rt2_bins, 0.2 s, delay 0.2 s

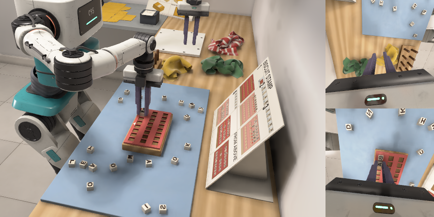R 390 -162 62, 0 -1 -100, 100 -2 0, 17. L 502 226 202, 0 0 -100, -97 -23 0, 27. Base. Camera 602 -1035 664, -13 83 -55, 98 19 5

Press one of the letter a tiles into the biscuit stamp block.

0 128 128 126 128 128 128 255 128 128 128 128 128 128 201 128 128 128
